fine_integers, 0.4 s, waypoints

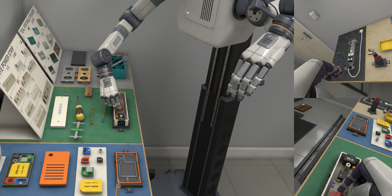R 335 -185 41, -33 17 -93, 54 84 -4, 2, tips 15 34 125, 16 56 126, 7 45 64, -10 41 57, -22 41 52. L 428 455 466, 0 0 -100, -100 0 0, 96, tips 15 12 123, 21 -106 124, 4 -106 125, -13 -107 122, -28 -104 102. Base. Camera 1131 881 846, -58 -65 -49, -78 62 10
33486,-18531,4110,-7936,-26549,-965,179,1526,3380,12461,1596,5633,12563,679,4486,6425,-957,4131,5750,-2171,4142,5204,42809,45467,46628,-22199,22221,3,9600,1500,1196,12309,2112,-10565,12424,399,-10618,12530,-1256,-10691,12154,-2816,-10436,10223,0,0,0

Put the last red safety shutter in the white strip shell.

33461,-18441,3545,-7943,-26476,-724,9,1610,4181,12255,1714,4863,12371,676,4489,6419,-967,4073,5783,-2131,4105,5246,42839,45495,46607,-22203,22225,-1,9600,1499,1195,12310,2112,-10563,12425,399,-10616,12531,-1257,-10692,12153,-2817,-10435,10224,6,14,0
